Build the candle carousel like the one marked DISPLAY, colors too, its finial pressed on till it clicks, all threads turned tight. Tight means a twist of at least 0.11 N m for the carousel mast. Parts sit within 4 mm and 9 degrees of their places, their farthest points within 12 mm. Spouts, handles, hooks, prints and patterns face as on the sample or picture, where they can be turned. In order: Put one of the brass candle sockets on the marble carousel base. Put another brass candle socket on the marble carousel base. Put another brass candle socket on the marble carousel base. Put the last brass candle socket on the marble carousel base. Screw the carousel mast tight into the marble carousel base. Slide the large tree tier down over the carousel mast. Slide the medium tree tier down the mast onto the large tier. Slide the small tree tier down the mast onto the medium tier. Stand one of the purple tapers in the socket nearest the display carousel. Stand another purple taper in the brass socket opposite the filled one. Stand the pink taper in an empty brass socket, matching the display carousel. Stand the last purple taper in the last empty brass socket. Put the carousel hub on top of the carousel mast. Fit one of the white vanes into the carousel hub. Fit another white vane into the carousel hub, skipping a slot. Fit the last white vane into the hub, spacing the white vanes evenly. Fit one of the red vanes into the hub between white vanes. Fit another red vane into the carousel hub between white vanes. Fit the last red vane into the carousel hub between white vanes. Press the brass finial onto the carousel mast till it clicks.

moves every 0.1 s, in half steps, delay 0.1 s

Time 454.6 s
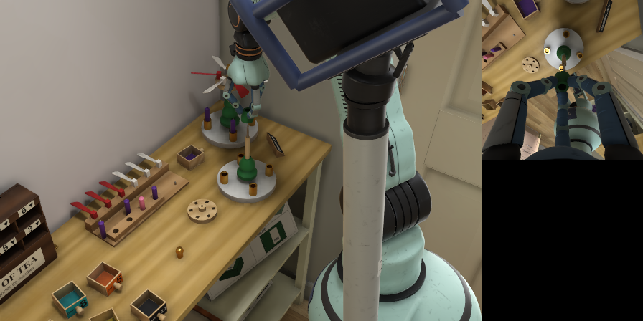C542 R507701520500600500599500486018t500482646i515509646m486508646e540595452

hold
hold
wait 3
R501514502
R502526503
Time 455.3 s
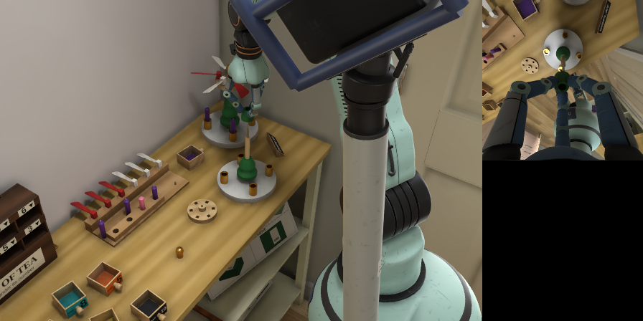C542 R507701521500600500599500486018t500482646i515509646m486508646e540595453

R502528503
R501526502
R500532500
R500538500
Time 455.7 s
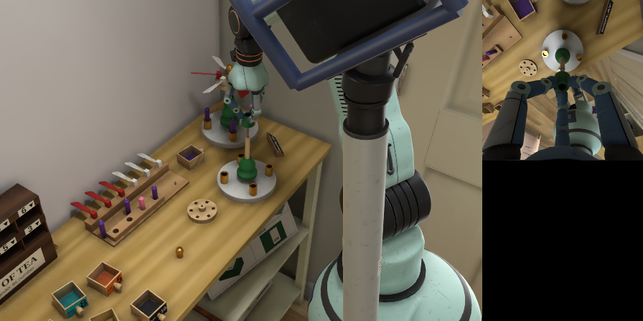C542 R507707521500600500599500486018t500482646i515509646m486508646e539597456

R500546500
R500552500
R500554500i485489491
R500552500
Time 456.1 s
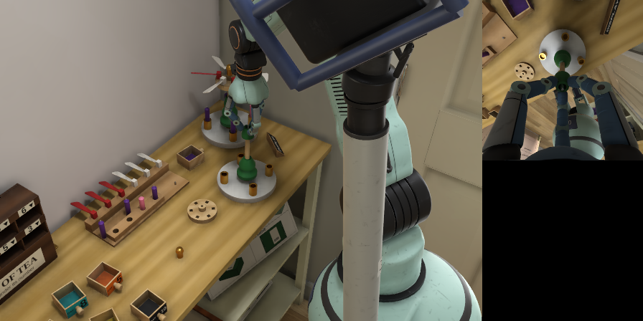C542 R507717521501600500599499486018t500482646i515509646m486508646e536600460

R500552500
R500550500
R500540500
R500528500
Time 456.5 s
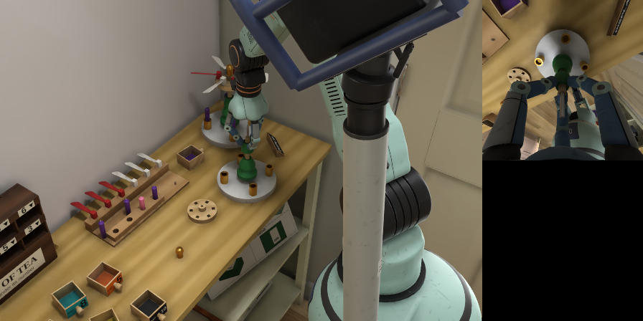C542 R507728521500600500599499486018t500482646i515508646m486508646e533604466

R500520500
R500514500
R500508500
hold
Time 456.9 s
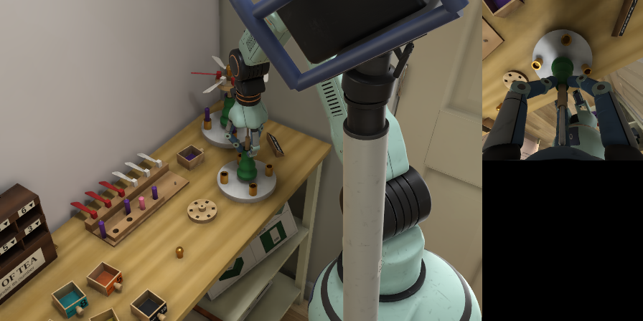C542 R507733521500600500599500486018t500482646i515508646m486508646e532607468

hold
R500502500
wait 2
R500500500t500506498i492495496m507496497
Rt500499500i499500500m501500500
Rt500498500i502501500m498501500
Rt500496500i504502500m497502500
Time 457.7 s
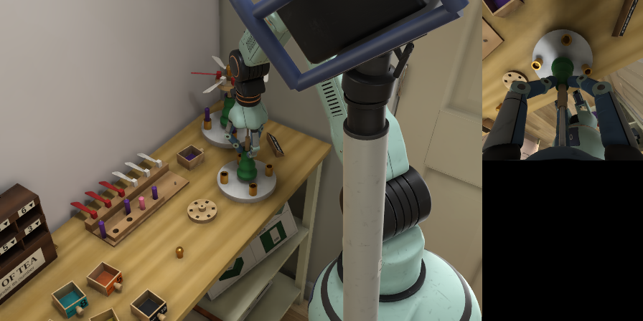C542 R507733521500600500599500486019t500481646i515509646m485508646e532607468

Rt500495500i505503500m495503500
Rt500495500i505503500m495503500
Rt500498500i503502500
R500494500
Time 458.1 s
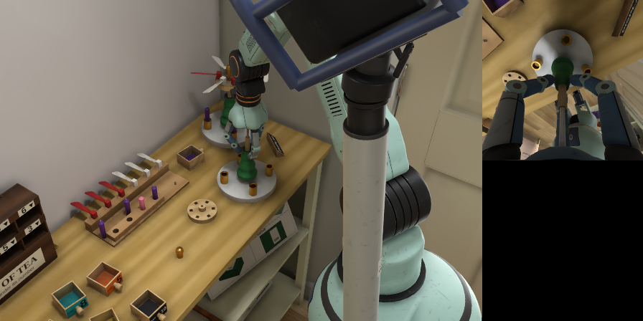C542 R507734521500600500599500486030t500476646i520511646m481511646e532607468

R498480501
R487472501500492500500
R462478501500472500500t500504499i495497498m506497498
R435488503500452500500t500504500i496498500m503498500
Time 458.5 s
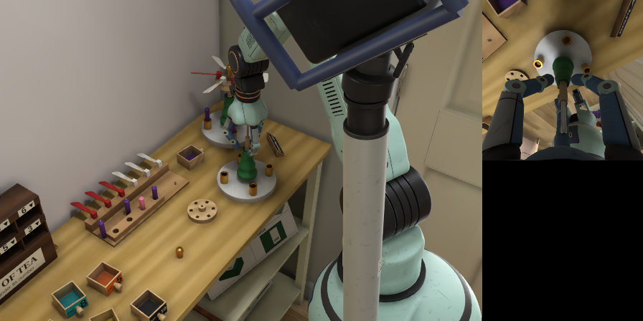C542 R506730521500600500599500488033t500476646i521512646m479512646e532605467

R413496505498438501500t500502500i499499500m500500501
R401502503498430501500t500504499i495497499m504498499
R397506496501424502500t500501501i499500501m501500501
R400510486501422502500t500503499i496498498m505497498
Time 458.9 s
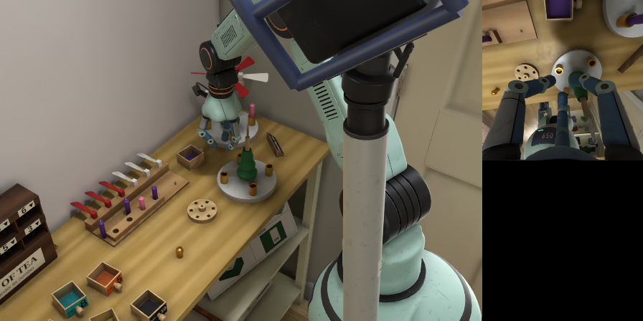C542 R488729522501600500595499532025t500479646i518510646m482510646e525610467

R406518473498422501500t500499501i501501501m499501501
R409524462499420503500
R417528451499422503500
R422532443499424503500
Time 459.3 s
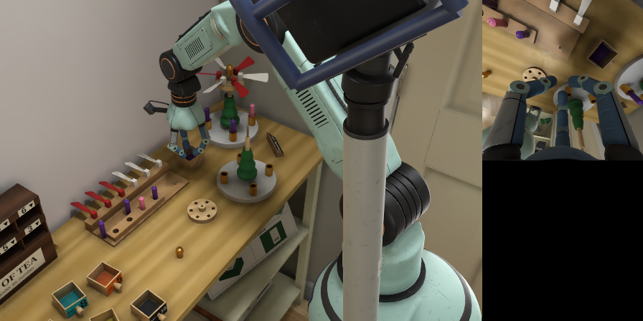C542 R467732517501600500560500580022t500480646i516510646m484510646e514616467

R427534440501426502500
R437530446500436500500
R455522461498454501500
R475512480499474503500
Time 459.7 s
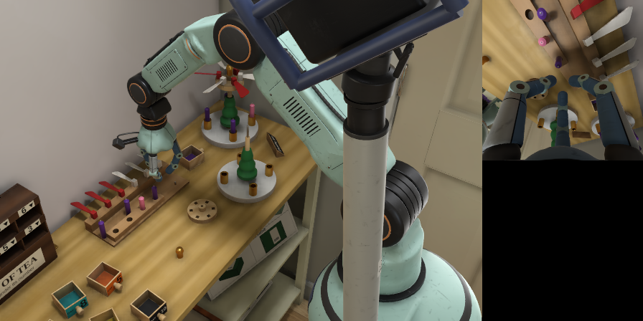C542 R451739504501600500509499600024t500480647i517510646m483510647e505622463

R490506490
R498502497500498500500
R500500500
hold
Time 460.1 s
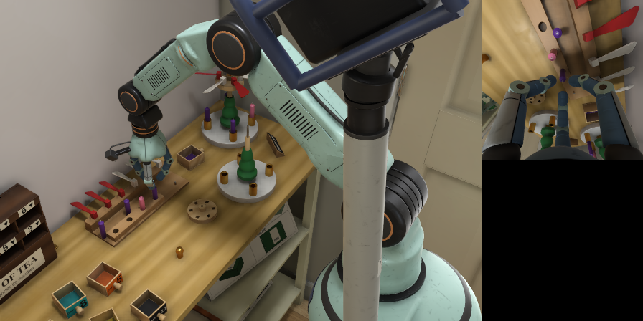C542 R448741501500600500497500600024t500480647i517510646m483510647e503623462

hold
R503514501
R504528502
R504536502
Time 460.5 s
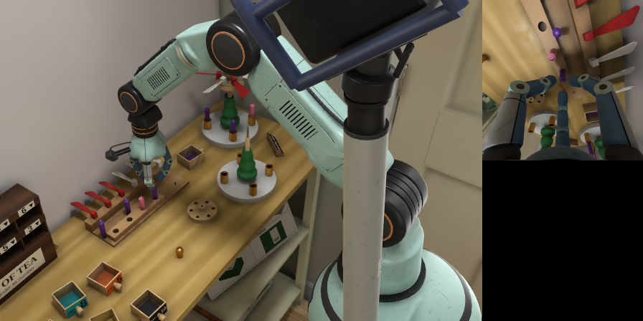C542 R448742501500600500497500600024t500480647i517510646m483510647e503624462

R503538501t500505500i496497500m504497500
R502532499
R500522500t500505500i496497500m505497500
R500510500t500505500i495497500m505497500
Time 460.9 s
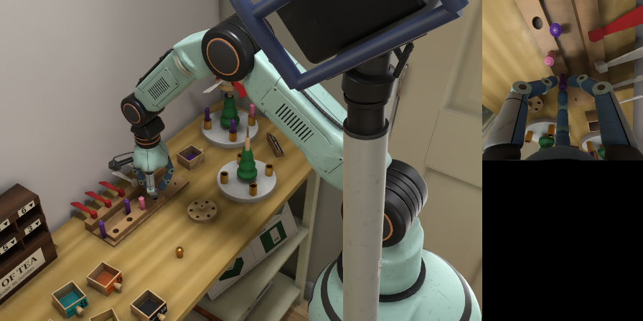C542 R448750501501600500497500600018t500484647i515508647m485508647e500628464

Rt500505500m505497500
Rt500505500i495497500m505497500
Rt500505497i494496496m506497496
Rt500513492i483490488m517490488
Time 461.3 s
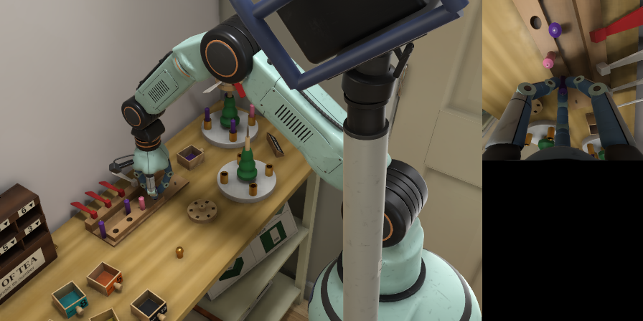C542 R448751501500600500497500600010t500487648i512507648m489506648e500629464

Rt500521486i474485479m526485479
R500498500t500522486i472484478m528484478
R500486500
R500472500t500516491i479488485m521488485
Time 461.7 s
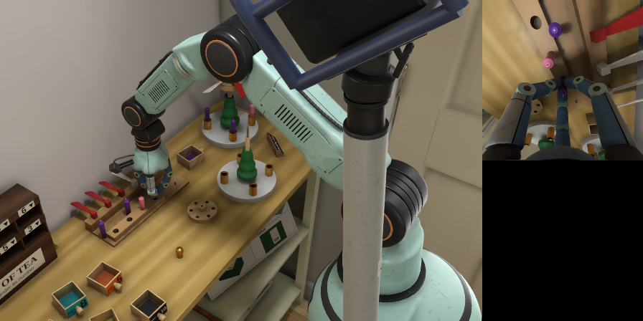C542 R448751501500600500497500600007t500489646i510506646m490505646e500629464

R503458501t500515492i480488487m520489487
R510450506
R532454521500508500500
R555466536500516500500
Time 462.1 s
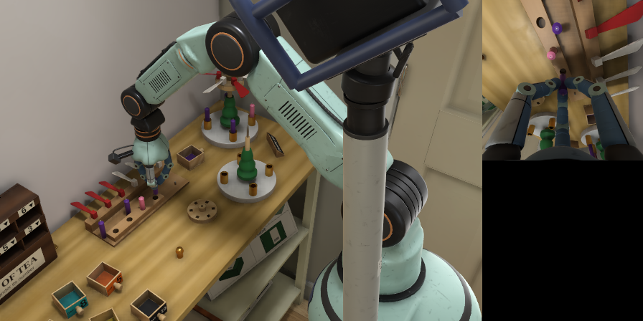C542 R449742502500600500497500600007t500489646i511506646m490505646e503624463

R570474546500520500500
R577476551500520500500
R581482550499522498500
R581492550499524498500
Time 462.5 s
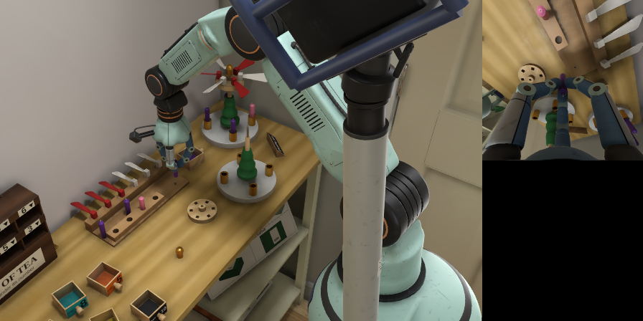C542 R464736511500600500511500599007t500489646i511506646m490505646e512617465

R581496553500524500500
R582500552500522500500
R582500552502522499500
R582502552501524497500
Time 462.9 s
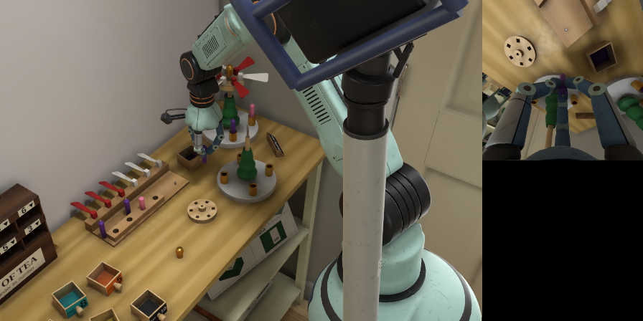C542 R482735523499600500529500596007t500489646i511506646m490505646e521614470

R576506549499522498500t500516491i479487485m521489485
R569512544500518500500t500515491i480488486m520489486
R550514531502514499500
R531512519502508499500
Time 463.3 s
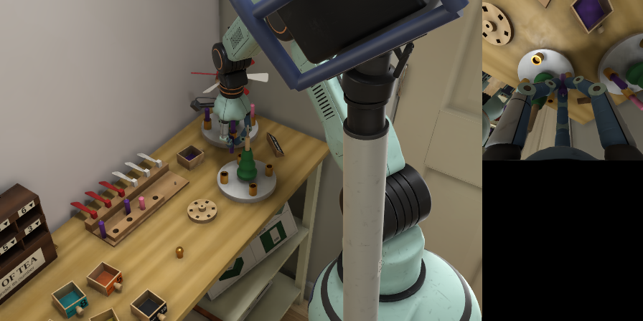C542 R499736533500600499544501590007t500489646i511506646m490505646e528615476

R515506510
hold
hold
hold
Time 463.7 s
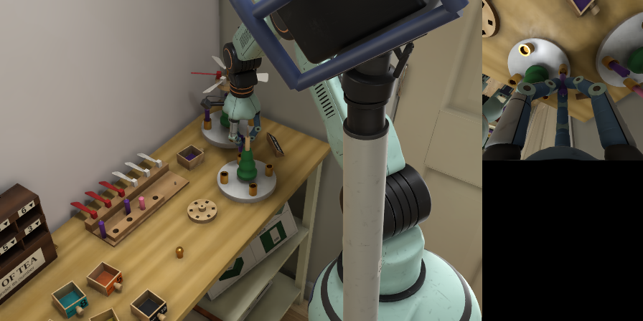C542 R503738536500600500547500588007t500489646i511506646m490505646e529616478

R500500500
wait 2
R500510500
R501520502
R501522502
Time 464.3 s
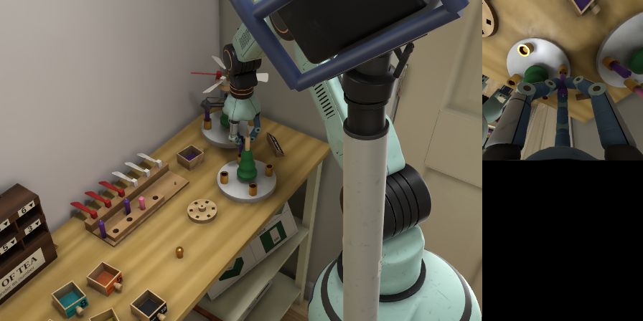C542 R503739536500600500547500588007t500489646i511506646m490505646e529616478

R503520501500502500500
R502518499
R500516500
R499516498
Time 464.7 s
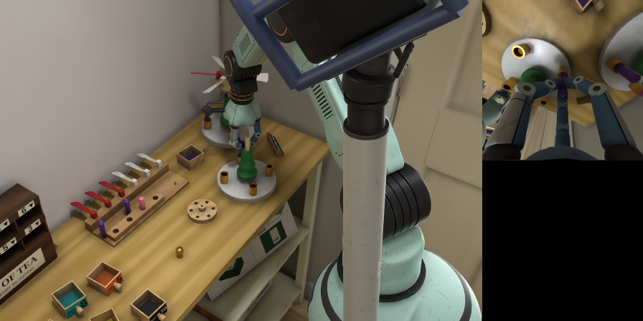C542 R504743536500600500548500588007t500489646i511506646m490505646e528618480

R499516498t500517490i477487483m522488484
R500516500t500519489i475486481m525487482
R500516500t500521487i473484478m527485479
R500512500i473484479
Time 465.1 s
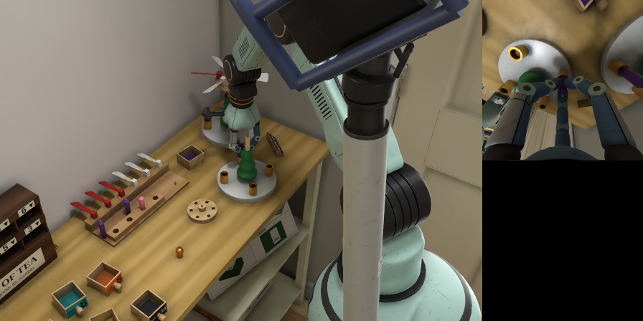C542 R503746536500600500548500588007t500489646i510506646m490505646e528620481

Rm527486479
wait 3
R500506500t500511494i485492491m515492491
R500502500t500499500i499500500m501500500
R500502500t500498500i502501500m498501500
Rt500496500i503502500m497502500
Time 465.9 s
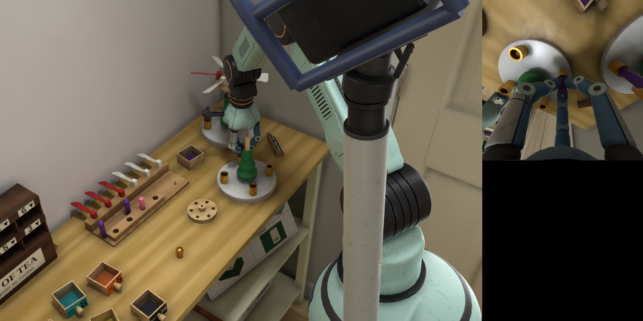C542 R503746536500600500548500588008t500488646i511506646m490505646e528620481

R500502500t500496500i503502500m497502500
Rt500497500
Ri502501500m497502500
R500496500t500499500i502501500
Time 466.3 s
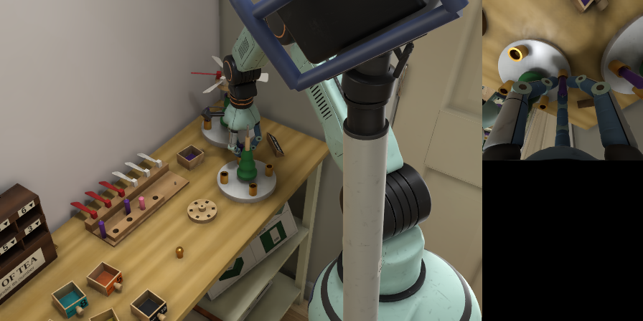C542 R503746536500600500548500588016t500483646i514508646m487507646e527620481

R500484500t500498500
R500466500500498500500t500497501i502501501m498502501
R498444497500486500500
R489430493500472500500i501501500
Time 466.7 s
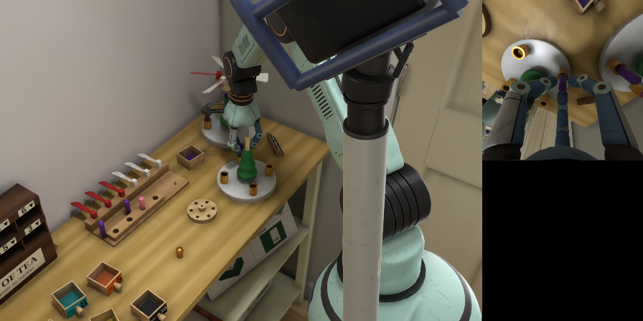C542 R503742536500600500547500588021t500481646i516509646m484509646e528618480

R460446474500460500500m499500500
R430474454500454500500
R413492444497452499500
R409498441498454501500
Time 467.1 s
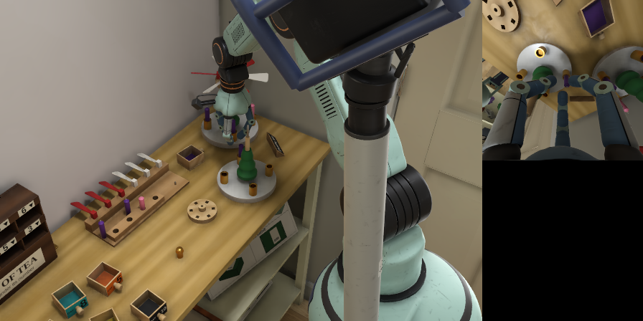C542 R495731531500600501521499598023t500480647i517510646m483510647e527612472

R412500442500456500500
R414500441500456500500
R412502442498456501500
R410502443498454501500
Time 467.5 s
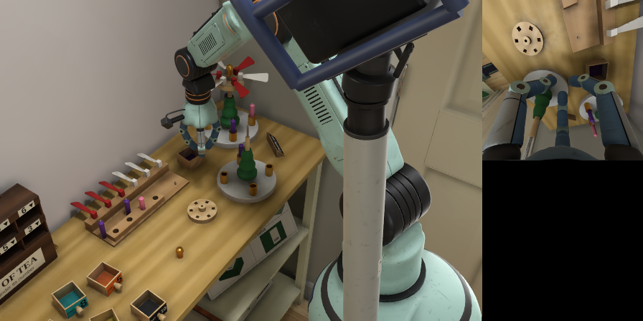C542 R475731518501600501487499599023t500480647i517510646m483510647e519613466

R412506442498452501500
R412512442499450503500
R415520443501456502500
R415526443500460500500
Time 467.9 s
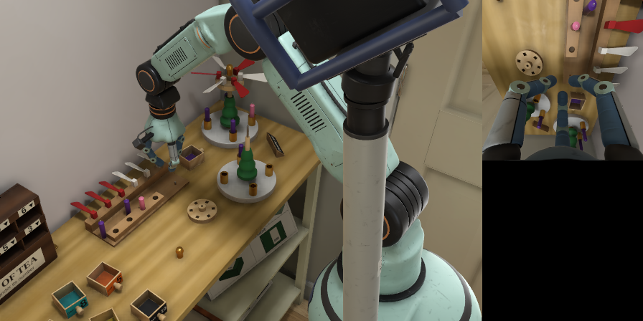C542 R456732505500600500452500588023t500480647i517510646m483510647e510617462

R417532446498462501500
R421534450498460501500
R442526462499470503500
R464518477499482503500
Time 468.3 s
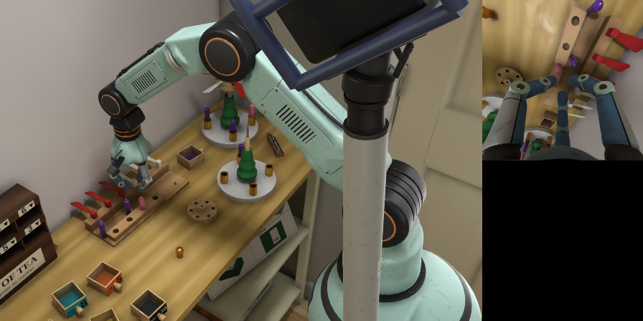C542 R437739493501600500428501569023t500480647i517510646m483510647e498625458

R482508489501490502500
hold
hold
R500500500
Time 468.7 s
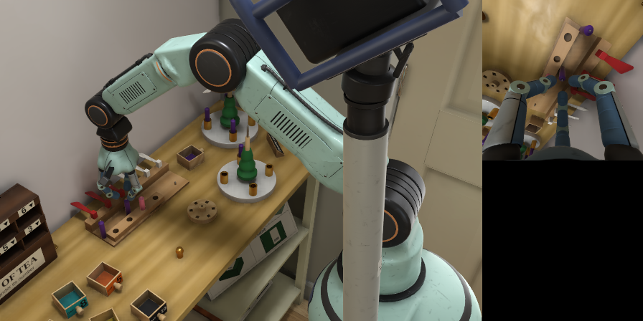C542 R432741489500600501422500562023t500480647i517510646m483510647e495628456

hold
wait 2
R503514501
R503530501
R502538499
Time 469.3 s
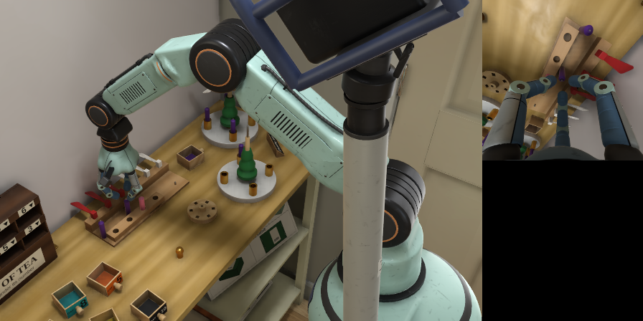C542 R432742489500600501422499562023t500480647i517510646m483510647e495629457

R500538500t500505500i496498500m504498500
R500530500
R500520500t500506500i496498500m505497500
R500510500t500506500i496497500m505497500
